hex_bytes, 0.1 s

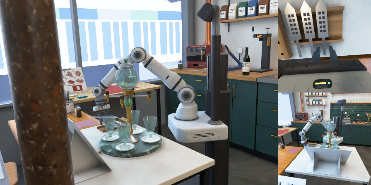R -271 535 1645, 9 99 -14, -83 0 -56, 30. Base. Camera 557, -1 20 98, 100 5 0

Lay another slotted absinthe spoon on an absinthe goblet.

800800800800800800FFF800800800
